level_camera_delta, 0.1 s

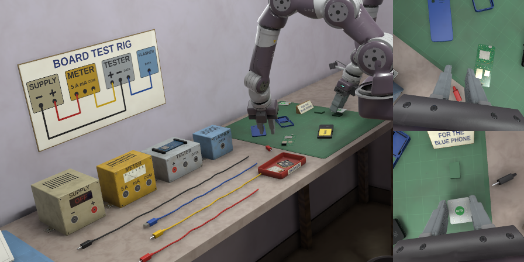R 461 651 1928, -36 90 26, 64 3 77, 42. L 167 630 1712, 13 89 43, 95 1 -30, 28. Base. Camera 686, -4 33 94, 99 12 0

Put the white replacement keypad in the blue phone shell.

R495480498496503494498 L500500500
